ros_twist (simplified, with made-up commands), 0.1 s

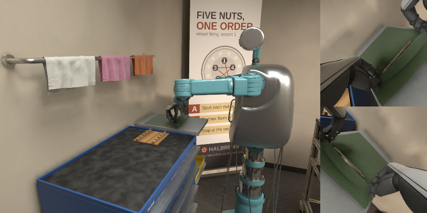R 516 -154 1004, -16 -2 -99, 98 13 -16, 0, tips 14 40 125, 21 52 126, 2 48 126. L 507 53 1003, -16 1 -99, -99 4 16, 0, tips 19 -47 122, 27 -55 126, 4 -48 123. Base. Camera -27 1288 1439, 44 -86 -24, -89 -46 -1

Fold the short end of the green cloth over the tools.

right_twist: {linear: {x: 0.028, y: 0.001, z: -0.007}, angular: {x: -0.01, y: 0.12, z: 0.00}}
right_gripper: {position: 0.000}
right_thumb: {thumb_x: 0.000, thumb_y: 0.000, thumb_z: 0.000}
right_index: {index_x: 0.000, index_y: 0.000, index_z: 0.000}
right_middle: {middle_x: 0.000, middle_y: 0.000, middle_z: 0.000}
left_twist: {linear: {x: 0.028, y: 0.002, z: -0.009}, angular: {x: 0.04, y: 0.13, z: 0.00}}
left_gripper: {position: 0.000}
left_thumb: {thumb_x: 0.000, thumb_y: 0.000, thumb_z: 0.000}
left_index: {index_x: 0.000, index_y: 0.000, index_z: 0.000}
left_middle: {middle_x: 0.000, middle_y: 0.000, middle_z: 0.000}
cmd_vel: {linear: {x: 0.000, y: 0.000}, angular: {z: 0.00}}
